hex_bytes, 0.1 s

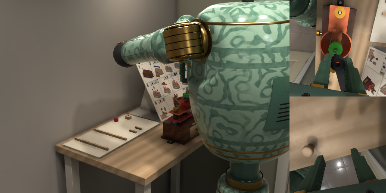R 383 586 1817, 0 100 1, 65 -1 76, 46. L 163 464 1573, 0 100 0, -73 0 68, 22. Base. Camera 697, 0 32 95, 100 0 0

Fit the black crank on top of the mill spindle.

8008008008008008009517FC7F8815802800853FF2800800800
